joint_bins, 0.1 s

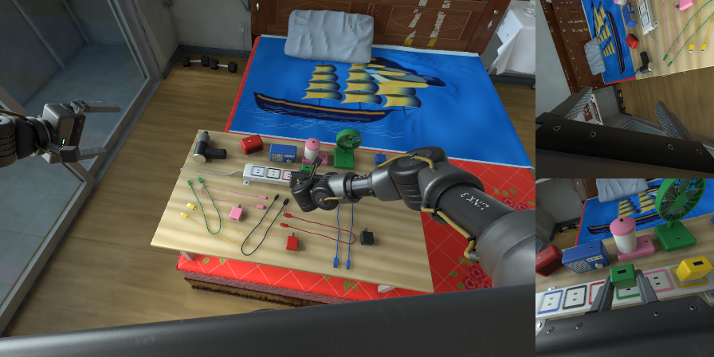R joints 55 15 -119 64 0 -60 -53, 639 -195 840, 79 -20 -58, -25 -97 0, 37. L joints 70 71 -79 117 -33 -14 -16, 573 328 1172, 66 -43 -62, -35 55 -76, 110. Torso joints 929. Base. Head -5 57. Camera 121 -6 1612, 55 -5 -84, -9 -100 0

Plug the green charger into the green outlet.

127 127 128 125 129 130 128 61 128 128 128 128 128 128 128 255 128 128 128 128 128 128
